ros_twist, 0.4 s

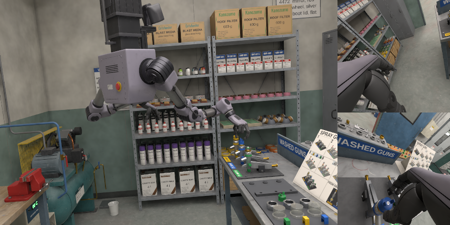R 616 -242 188, 0 0 -100, 13 -99 0, 47, tips 15 15 124, 23 77 126, 5 76 125, -12 41 61, -27 39 55. L 401 362 283, 0 0 -100, -100 0 0, 96, tips 15 12 123, 26 -105 124, 5 -106 125, -16 -106 122, -40 -102 103. Base. Camera -763 -1224 583, 63 76 -13, 76 -65 -8

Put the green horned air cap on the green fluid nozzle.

right_twist: {linear: {x: -0.047, y: -0.062, z: 0.079}, angular: {x: 0.00, y: 0.00, z: 0.00}}
right_gripper: {position: 0.048}
right_thumb: {thumb_x: 0.002, thumb_y: 0.003, thumb_z: 0.000}
right_index: {index_x: 0.000, index_y: 0.000, index_z: 0.000}
right_middle: {middle_x: 0.000, middle_y: 0.000, middle_z: 0.000}
right_ring: {ring_x: 0.001, ring_y: -0.003, ring_z: 0.008}
right_little: {little_x: 0.001, little_y: -0.002, little_z: 0.008}
left_twist: {linear: {x: 0.000, y: 0.000, z: 0.000}, angular: {x: 0.00, y: 0.00, z: 0.00}}
left_gripper: {position: 0.096}
left_thumb: {thumb_x: 0.000, thumb_y: 0.000, thumb_z: 0.000}
left_index: {index_x: 0.000, index_y: 0.000, index_z: 0.000}
left_middle: {middle_x: 0.000, middle_y: 0.000, middle_z: 0.000}
left_ring: {ring_x: 0.000, ring_y: 0.000, ring_z: 0.000}
left_little: {little_x: 0.000, little_y: 0.000, little_z: 0.000}
cmd_vel: {linear: {x: 0.000, y: 0.000}, angular: {z: 0.000}}
